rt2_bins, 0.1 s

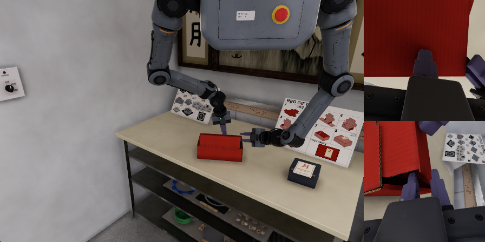R 359 -84 936, 69 65 -32, 45 -4 89, 22. L 382 14 953, 16 -23 -96, -16 -97 20, 0. Base. Camera -827 181 1533, 92 5 -39, 5 -100 -2

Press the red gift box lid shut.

0 123 123 130 128 128 128 194 125 128 119 129 133 128 255 128 128 128
